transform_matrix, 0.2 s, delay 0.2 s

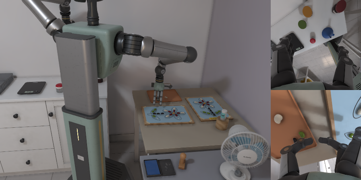R 429 -279 35, -5 -1 -100, -96 -26 5, 13, tips 0 -16 129, 23 102 130, 0 14 131, -23 102 129. L 341 443 427, 0 0 -100, 0 -100 0, 126, tips 0 76 145, 23 -74 147, 0 -74 147, -23 -74 147. Base. Camera -989 -733 839, 82 37 -44, 42 -91 1
right matrix: 0.265 -0.963 -0.045 0.429 -0.964 -0.265 -0.015 -0.279 0.002 0.047 -0.999 0.035; gripper: 0.013; thumb: 0.000 -0.016 0.129; index: 0.023 0.102 0.130; middle: 0.000 0.014 0.131; ring: -0.023 0.102 0.129
left matrix: 1.000 0.000 -0.003 0.341 0.000 -1.000 -0.001 0.443 -0.003 0.001 -1.000 0.427; gripper: 0.126; thumb: 0.000 0.076 0.145; index: 0.023 -0.074 0.147; middle: 0.000 -0.074 0.147; ring: -0.023 -0.074 0.147
base: 0.000 0.000 0.000

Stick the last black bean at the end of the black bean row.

right matrix: 0.181 -0.983 -0.034 0.486 -0.983 -0.181 -0.009 -0.247 0.002 0.035 -0.999 0.031; index: 0.023 0.102 0.129; ring: -0.023 0.102 0.130
left matrix: 1.000 0.000 -0.002 0.341 0.000 -1.000 -0.002 0.443 -0.002 0.002 -1.000 0.427
